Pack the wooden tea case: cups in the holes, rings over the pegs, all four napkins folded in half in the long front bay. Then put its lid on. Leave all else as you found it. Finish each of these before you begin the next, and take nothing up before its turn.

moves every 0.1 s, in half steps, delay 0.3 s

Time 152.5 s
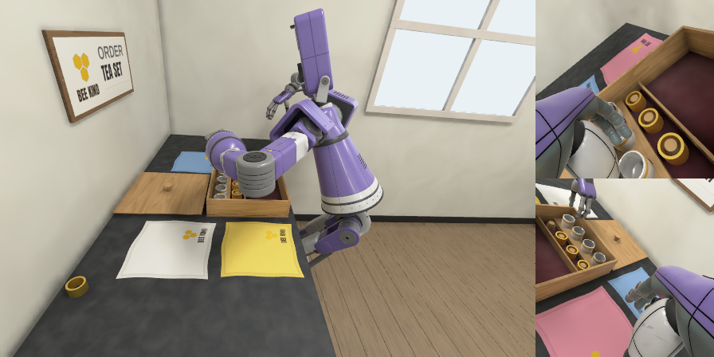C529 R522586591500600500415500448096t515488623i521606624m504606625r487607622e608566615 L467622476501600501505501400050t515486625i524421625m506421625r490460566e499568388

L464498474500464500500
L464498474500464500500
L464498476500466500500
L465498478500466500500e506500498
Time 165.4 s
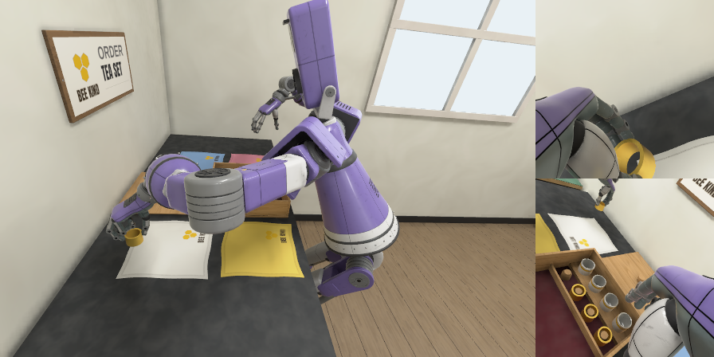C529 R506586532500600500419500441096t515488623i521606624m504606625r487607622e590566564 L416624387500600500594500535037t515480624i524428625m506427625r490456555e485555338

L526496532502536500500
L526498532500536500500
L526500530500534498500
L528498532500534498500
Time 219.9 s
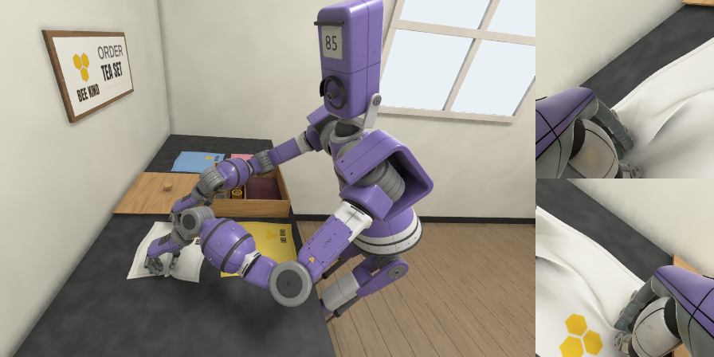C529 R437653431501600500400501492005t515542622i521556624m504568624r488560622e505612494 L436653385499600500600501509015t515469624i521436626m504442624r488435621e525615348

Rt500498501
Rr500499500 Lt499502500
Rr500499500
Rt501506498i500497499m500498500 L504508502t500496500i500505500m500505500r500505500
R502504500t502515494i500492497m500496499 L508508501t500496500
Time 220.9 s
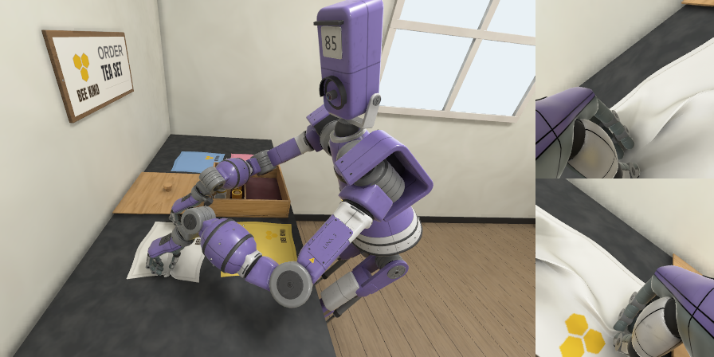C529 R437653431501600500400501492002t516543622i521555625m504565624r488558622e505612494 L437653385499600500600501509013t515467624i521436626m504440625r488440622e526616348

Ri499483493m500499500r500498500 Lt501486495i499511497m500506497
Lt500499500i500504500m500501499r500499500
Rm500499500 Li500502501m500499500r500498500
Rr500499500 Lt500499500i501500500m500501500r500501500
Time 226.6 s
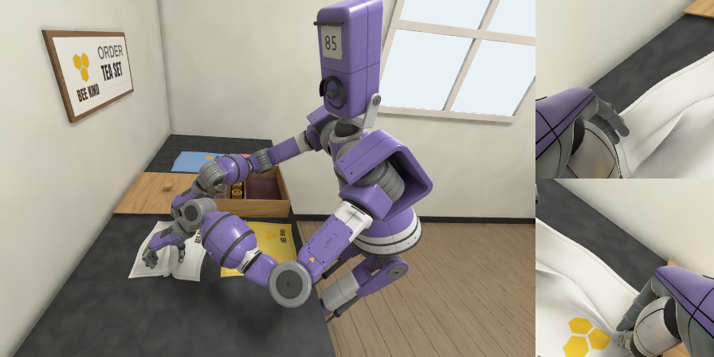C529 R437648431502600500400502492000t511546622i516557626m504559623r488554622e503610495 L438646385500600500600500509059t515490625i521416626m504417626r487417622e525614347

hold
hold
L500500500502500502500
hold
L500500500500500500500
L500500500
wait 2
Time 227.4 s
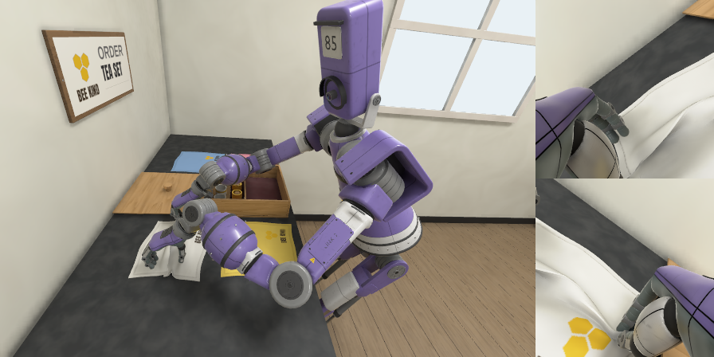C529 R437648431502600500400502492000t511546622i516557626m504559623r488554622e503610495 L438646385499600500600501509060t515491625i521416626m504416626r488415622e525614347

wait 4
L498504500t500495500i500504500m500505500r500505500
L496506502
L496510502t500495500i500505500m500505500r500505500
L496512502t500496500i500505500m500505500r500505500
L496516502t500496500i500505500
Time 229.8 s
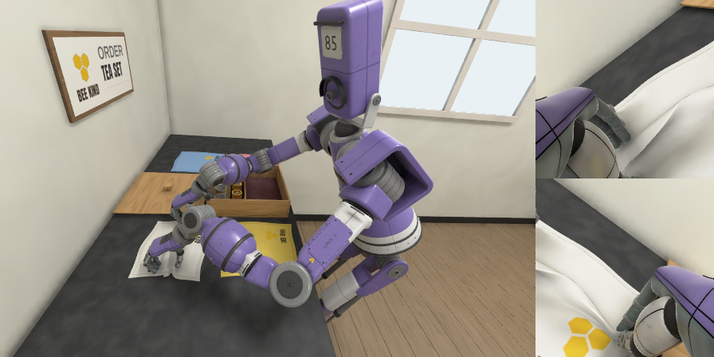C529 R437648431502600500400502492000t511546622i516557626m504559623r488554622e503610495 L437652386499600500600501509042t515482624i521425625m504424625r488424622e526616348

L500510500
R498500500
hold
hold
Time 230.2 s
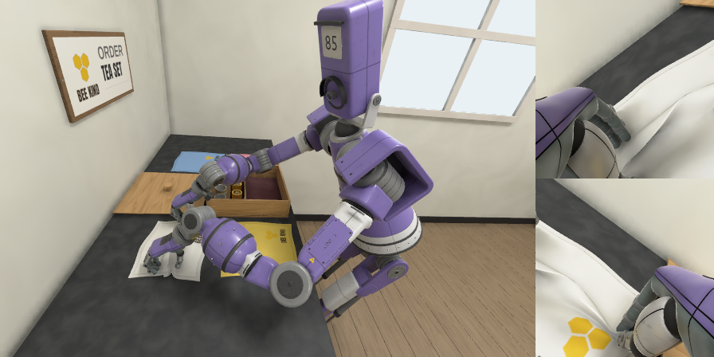C529 R437648431502600500400502492000t511546622i516557626m504559623r488554622e503610495 L437653386499600500600501509042t515482624i521425625m504424625r488424622e526616349

Lt500499501
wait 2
Lt501495500i500504500m500505500r500505500
L502508498
Lt501494499i500504500m500505500r500505500
L500506498i500504500m500505500r500505500
Lt500499500i500504500m500505500r500505500
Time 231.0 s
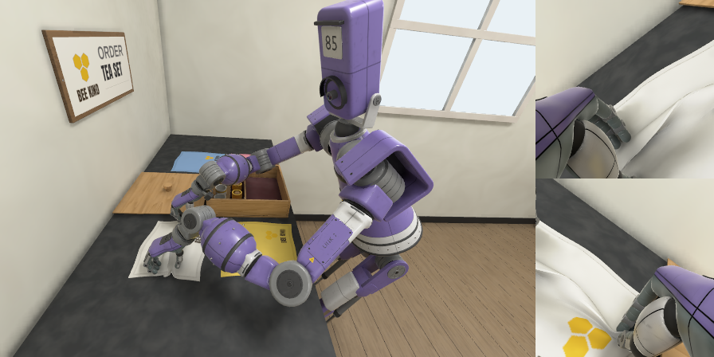C529 R437648431502600500400502492000t511546622i516557626m504559623r488554622e503610495 L437653386500600500600500508040t514482625i521427625m504427625r488426622e526616349

Li500504500r500505500
Lt500501500i500504500m500505500r500505500
Li500504500m500505500r500505500
L502508500i500504500m500505500r500506500
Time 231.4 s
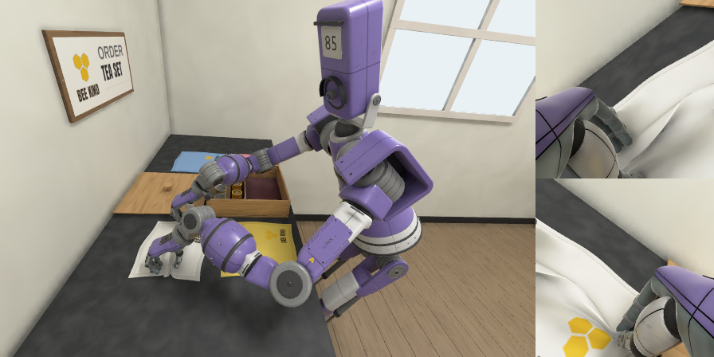C529 R437648431502600500400502492000t511546622i516557626m504559623r488554622e503610495 L437653386499600500600501508032t515479624i521432625m504432625r488433622e526616349

Li500504500m500506500r500506500
Li500504500m500500499r500506500
Li500504500m500500499
Li500504500
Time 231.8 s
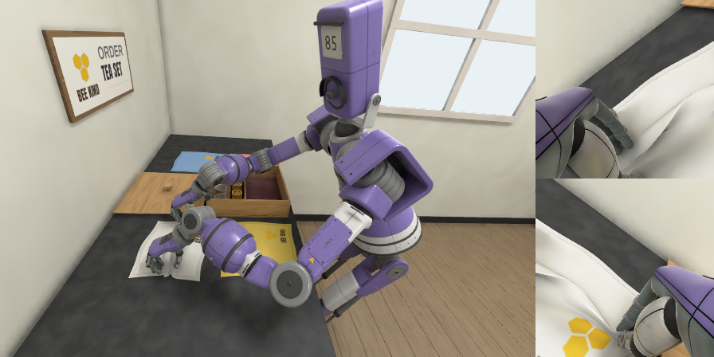C529 R437648431502600500400502492000t511546622i516557626m504559623r488554622e503610495 L437653386498600500600502508029t515480624i521436625m504434626r488439622e526616349

Li500505500
Lt500498500i500504500r500498500
Lt501487498i500507497m500503499
L504508498t502475494i499513495m500507498r500499500
Lt503470490i499518492m500509497r500501500
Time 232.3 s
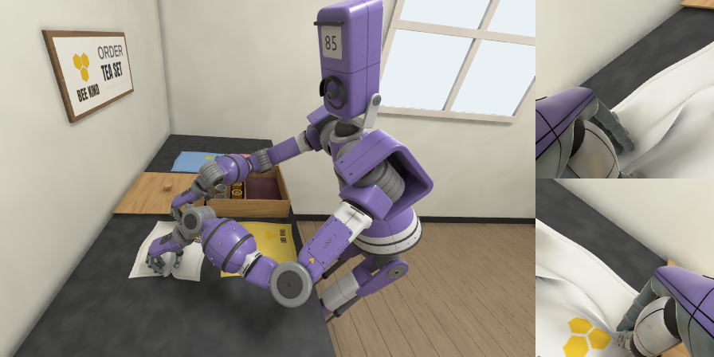C529 R437648431502600500400502492000t511546622i516557626m504559623r488554622e503610495 L437653386498600500600502509027t515480624i521439626m504434625r488444622e526616349

Lt502478492m500508498r500502500
Li500509496m501507498r500503500
Lt501486495i500511496r500504500
Lm500505499
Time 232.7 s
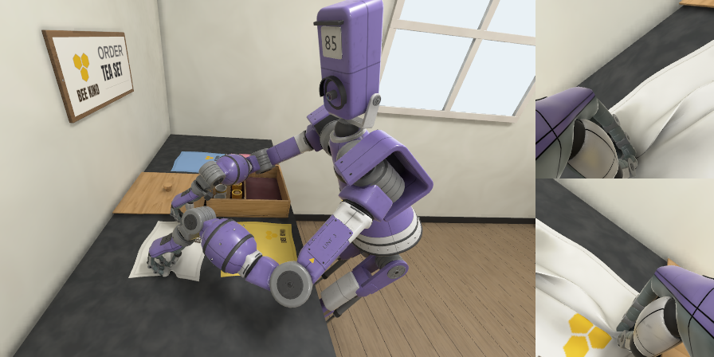C529 R437648431502600500400502492000t511546622i516557626m504559623r488554622e503610495 L437653386499600500600501508000t517459620i520450622m504441623r488443622e526616349

L500502500t502486494i499513495m500504500r500504500
Lt503485494i498514495m500504500r500504500
Lt500506504i498494502m500497503r500497500
Lt501501502i496499500m500497502r500501499
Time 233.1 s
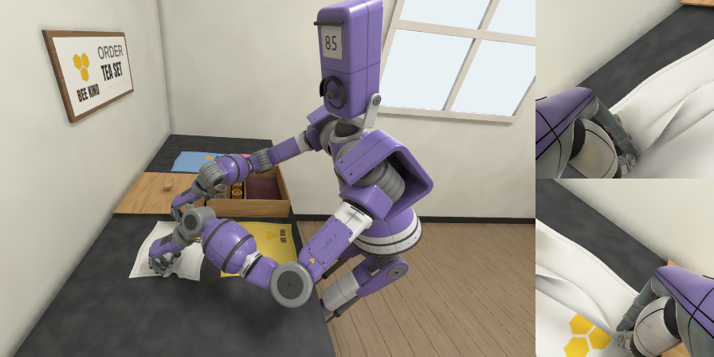C529 R437648431502600500400502492000t511546622i516557626m504559623r488554622e503610495 L437653385499600500600501509000t515457620i522450623m504447622r488447622e526616349

Lt500508504i496492502m500497502r500495500
Lt501505503i499495502m500498502r500497500
Li500494502m499497502
Li500494502
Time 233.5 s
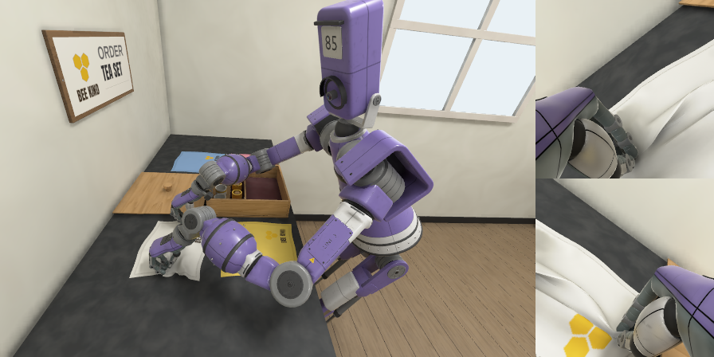C529 R437648431502600500400502492000t511546622i516557626m504559623r488554622e503610495 L437653386499600500600501508000t514457622i522449624m504446624r488448622e526616349

Li500493502m499497502
Lm500497502
Lt501502500i500493501
Li500493501m500496502
Li500494502
hold
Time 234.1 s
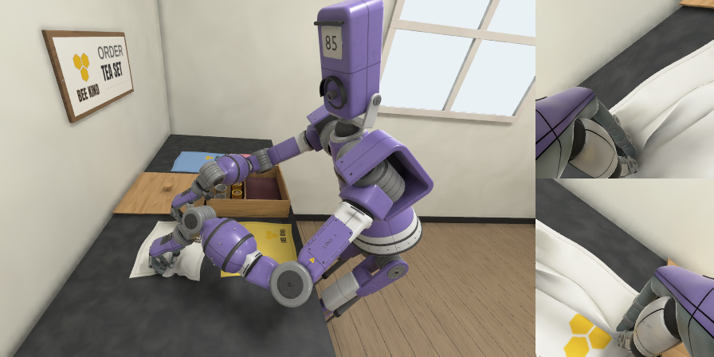C529 R437648431502600500400502492000t511546622i516557626m504559623r488554622e503610495 L437653386499600500600501508000t515461624i521446625m504446625r488444622e526616349

hold
Lt500499500i501496501m500496502
hold
L500504498m500496502
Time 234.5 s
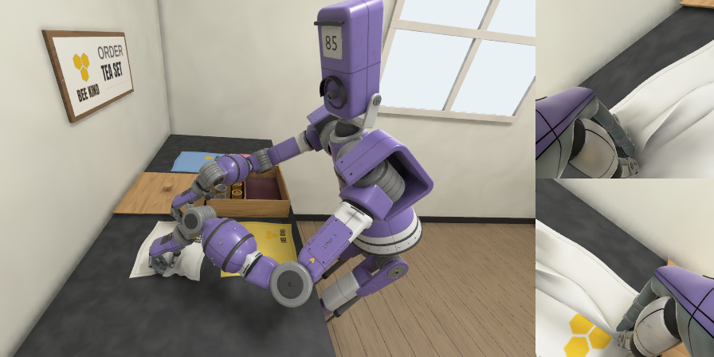C529 R437648431502600500400502492000t511546622i516557626m504559623r488554622e503610495 L437653386499600500600501508003t515462624i521444625m504445625r488444622e526616349

L500500498500500498500
hold
Li500499501
L500500500i500501500
Li500502500
hold
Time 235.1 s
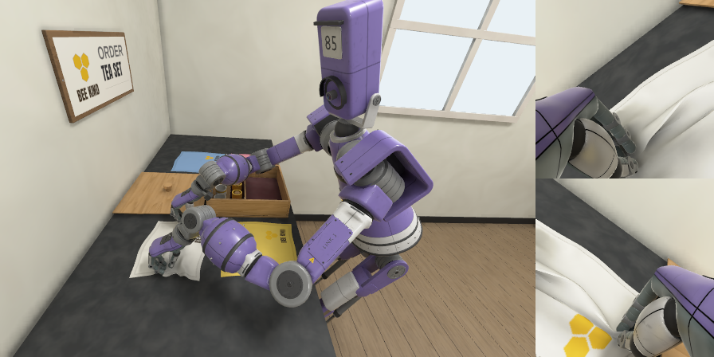C529 R437648431502600500400502492000t511546622i516557626m504559623r488554622e503610495 L437653386500600500600500508004t515462624i521441626m504443626r488444622e526616349

Li500502499
Li500502499m499499500
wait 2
Lm501500500
Lm501500500
Lt500503500i500498500m500498500r500497500
L500494500
L500488500m500498500
L504478500m500500499
L508474500
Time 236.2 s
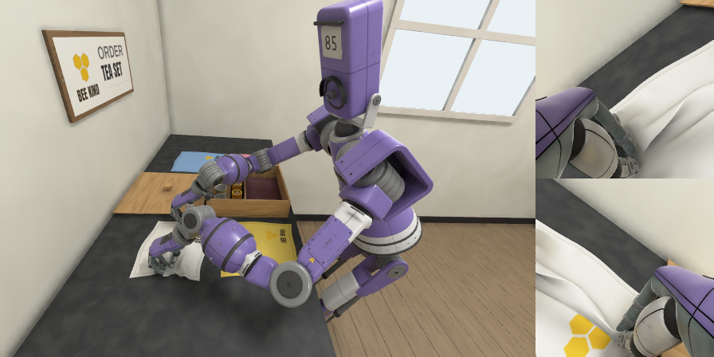C529 R437648431502600500400502492000t511546622i516557626m504559623r488554622e503610495 L437652386500600500600500508006t515464624i521443625m504441626r488442622e526616349

L520480499m500501500
L532488498500500498500
L538494498
L538498498
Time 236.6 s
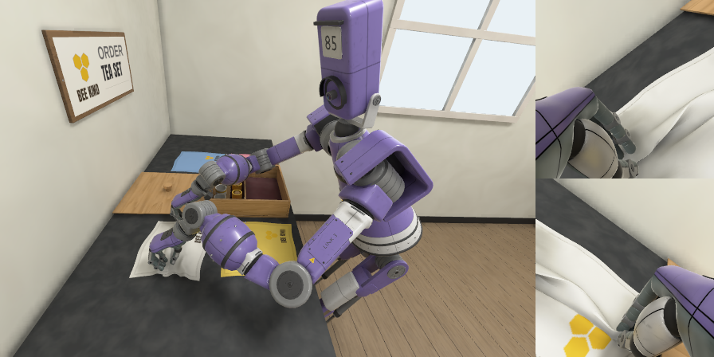C529 R437648431502600500400502492000t511546622i516557626m504559623r488554622e503610495 L440648386500600500600500508007t515465624i521442625m504442625r488441622e526615347

L540500498
L538500498500500498500
L538502498
L538506498
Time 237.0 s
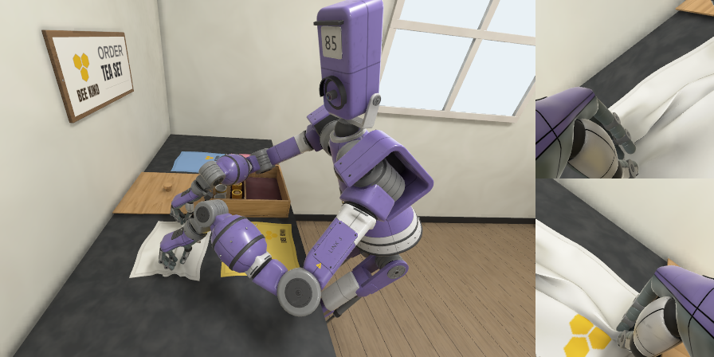C529 R437648431502600500400502492000t511546622i516557626m504559623r488554622e503610495 L447647385500600500600500509007t515465624i521442625m504442625r488441622e530616344

L536510500500500498500
L530512500
L520516501
L510520499
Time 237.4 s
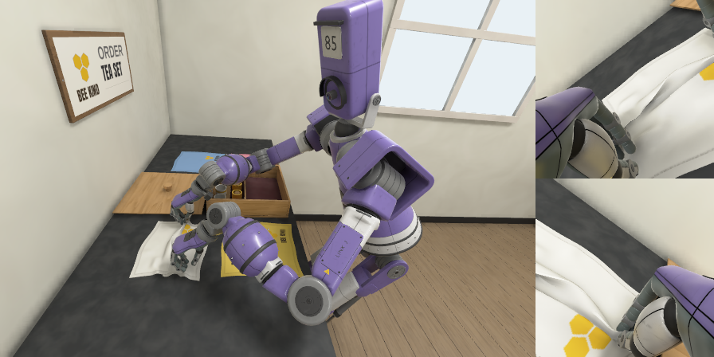C529 R437648431502600500400502492000t511546622i516557626m504559623r488554622e503610495 L456648385501600500600499509007t515465624i521442625m504442625r488441622e537618340

L504518500
L500514500
hold
L500502500
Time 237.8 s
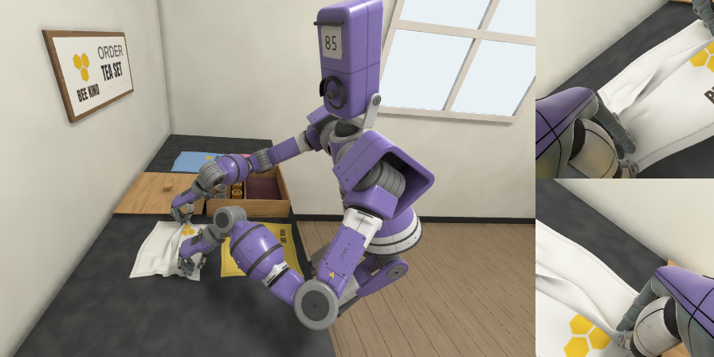C529 R437648431502600500400502492000t511546622i516557626m504559623r488554622e503610495 L459651385501600500600499509007t515465624i521442625m504442625r488441622e539619339

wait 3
L500502500
hold
L500504500
L500504500
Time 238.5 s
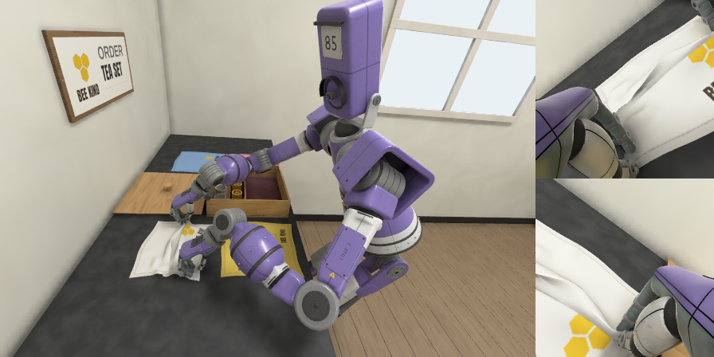C529 R437648431502600500400502492000t511546622i516557626m504559623r488554622e503610495 L459652385501600500600499509007t515465624i521442625m504442625r488441622e540620340

L504504500
L508504501
L514504501
L518506501
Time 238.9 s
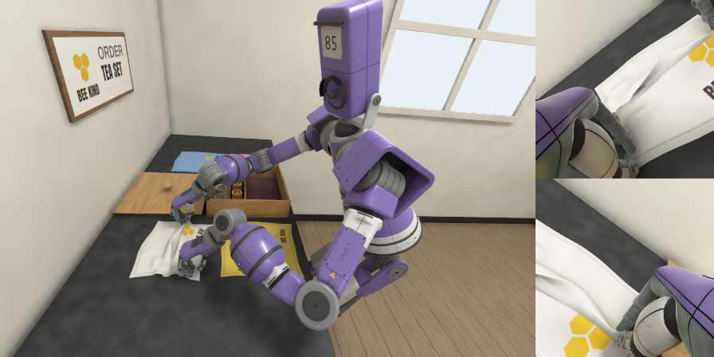C529 R437648431502600500400502492000t511546622i516557626m504559623r488554622e503610495 L459653385501600500600499509007t515465624i521442625m504442625r488441622e540620340

L520506501
L520504501i499504499
L522506501i499505498
L520504501i499505498
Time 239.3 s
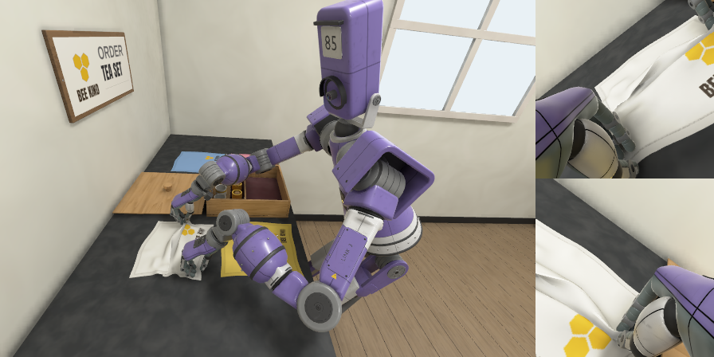C529 R437648431502600500400502492000t511546622i516557626m504559623r488554622e503610495 L461653385501600500600499509009t515465624i522439626m504442625r488441622e542620339

L520504501i500505498
L520502501i500504499
L520502501i500500501
L520504501i500498501
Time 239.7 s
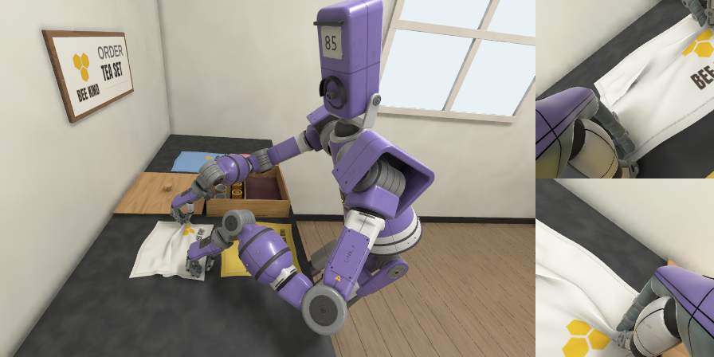C529 R437648431502600500400502492000t511546622i516557626m504559623r488554622e503610495 L465653385501600500600499509008t515465624i521441625m504442625r488441622e544621338

L520504501m500501499
L518504501
L518504501m500502499
L516504501
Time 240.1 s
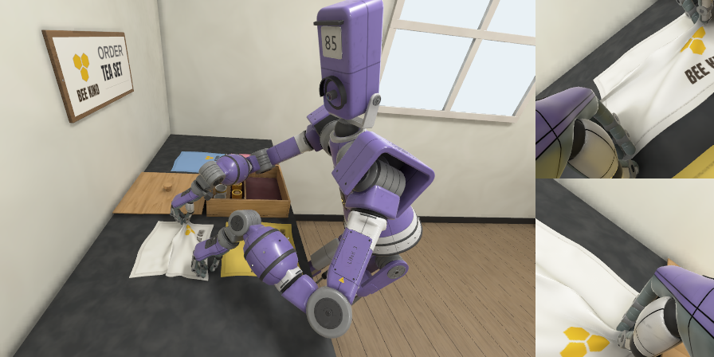C529 R437648431502600500400502492000t511546622i516557626m504559623r488554622e503610495 L469653385501600500600499508007t515465624i521443625m504441626r488441622e547621336

L512504501
L508504500i500504499
hold
Li500505499m500500501
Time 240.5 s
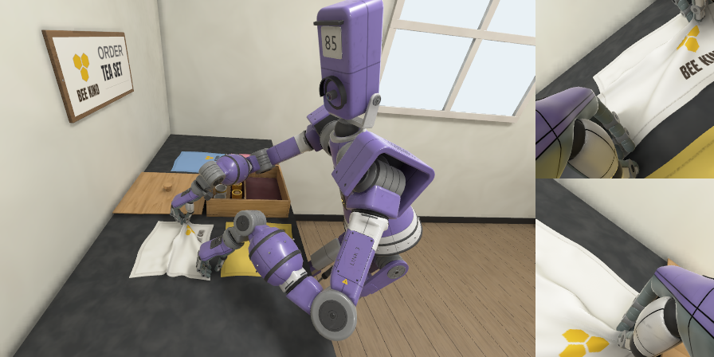C529 R437648431502600500400502492000t511546622i516557626m504559623r488554622e503610495 L473653386501600500600499509009t515465624i521439626m504442625r488441622e549621335

Li500505499
hold
L502502502i500505498
L502494502
L498482500
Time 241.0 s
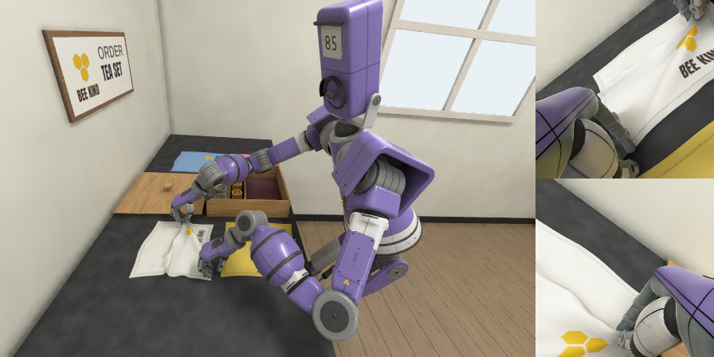C529 R437648431502600500400502492000t511546622i516557626m504559623r488554622e503610495 L473653386501600500600499509008t515465624i521441626m504442626r488441622e550621335

L486470499i500499500
L474466502i500497501
L458474503
L444484501500500502500
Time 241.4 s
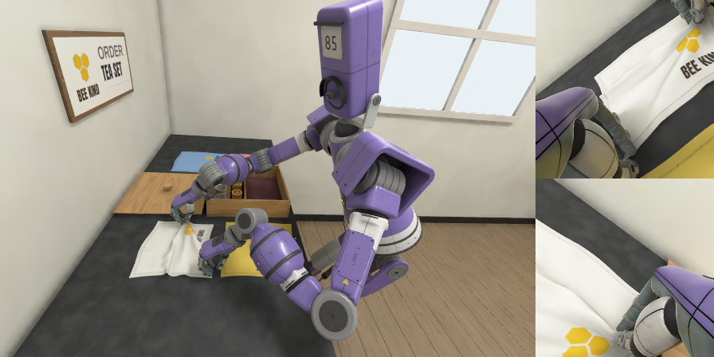C529 R437648431502600500400502492000t511546622i516557626m504559623r488554622e503610495 L473650386501600500600499509006t515465624i521445624m504442626r488441622e549621335

L438492502
L436498502
L440502502500500500500
L446502501
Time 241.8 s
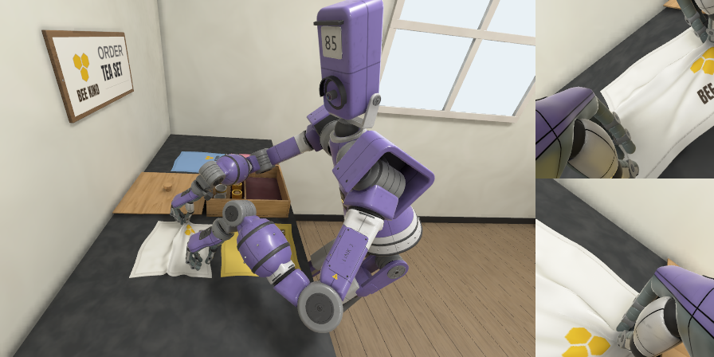C529 R437648431502600501400502492000t511546622i516557626m504559623r488554622e503610495 L461645386501600500600499509007t515465624i521442625m504442626r488441622e539619339

L454504499
L462504498
L470504500
L480504499
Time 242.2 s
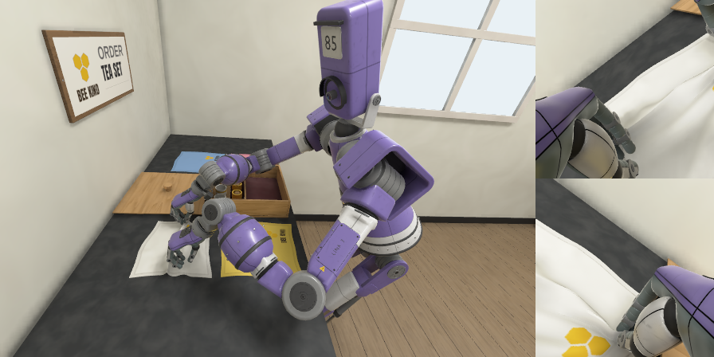C529 R437648431502600501400502492000t511546622i516557626m504559623r488554622e503610495 L450646386501600500600498509007t515465624i521442625m504442626r488441622e533618344

L490502501
hold
hold
Li500494500m500494499r500494500
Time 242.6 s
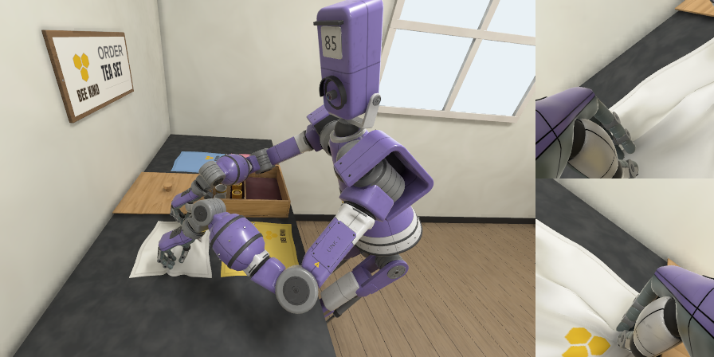C529 R437648431502600501400502492000t511546622i516557626m504559623r488554622e503610495 L445647386501600500600499508007t515465624i521442625m504442626r488441622e529617346

Li499494500m501494499r501494499
Li499494500m501494499r501494499
Li500493500m500493500r500492500
Li500492500m500492500r500491501
Li500492500m500492500r499491501
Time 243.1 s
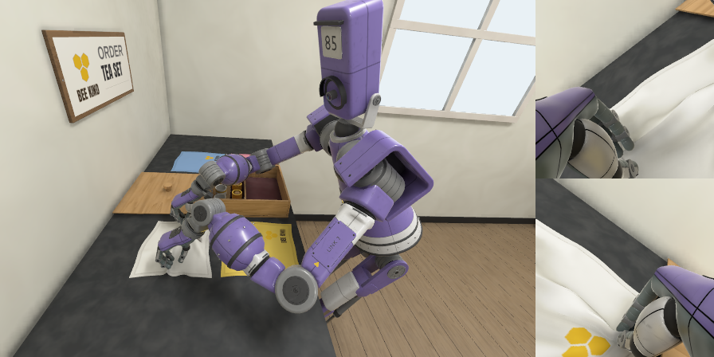C529 R437648431502600500400502492000t511546622i516557626m504559623r488554622e503610495 L444647386501600500600499509012t515465624i521437625m504437625r488436621e529617346

Li500491500m500491500r499491500
Li500491500m500491500r499492500
hold
hold
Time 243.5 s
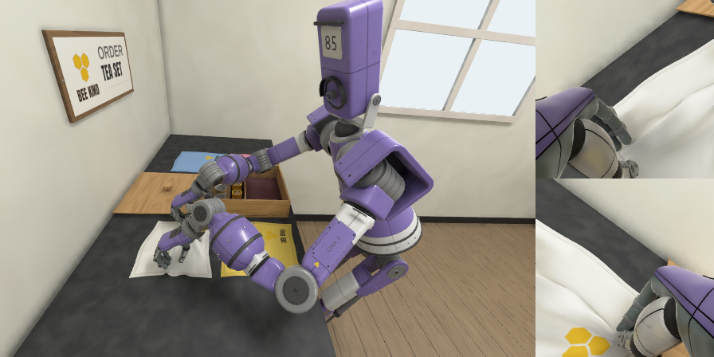C529 R437648431502600500400502492000t511546622i516557626m504559623r488554622e503610495 L444647386501600500600499509022t515465624i521428625m504428625r488426622e529617346

hold
hold
L498504500
L498510500
L498516500
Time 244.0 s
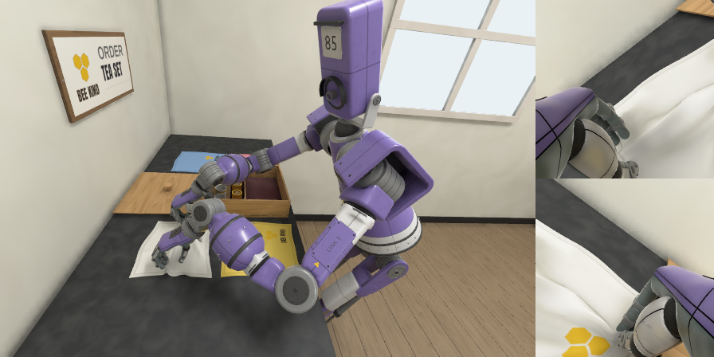C529 R437648431502600500400502492000t511546622i516557626m504559623r488554622e503610495 L444647386501600500600499509029t515465624i521420625m504420625r487419622e529617346

L498518500500500502500
L498518500
L500516500e504500496
L500512500
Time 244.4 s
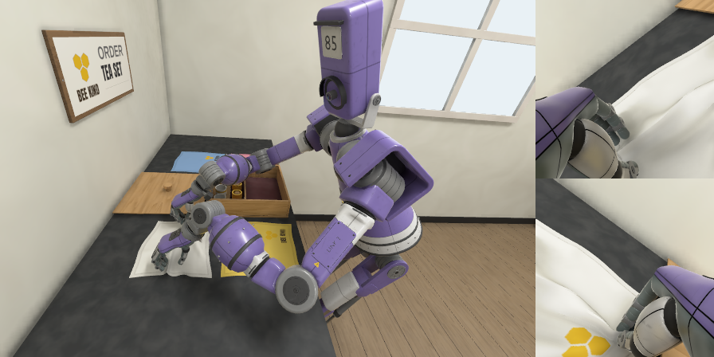C529 R437648431502600500400502492000t511546622i516557626m504559623r488554622e503610495 L444649386501600500600499508029t515465624i521420625m504420625r487419622e529618347

L498508498498500502500
hold
L500502500500500500500
hold
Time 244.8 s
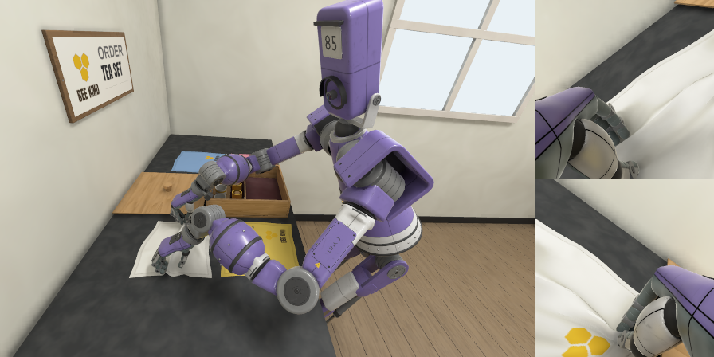C529 R437648431502600500400502492000t511546622i516557626m504559623r488554622e503610495 L444652386500600500600500509030t515465624i521420625m504420625r487419622e530618346

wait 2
L500502500
L500504500
L500508500
L500508500
L502508500
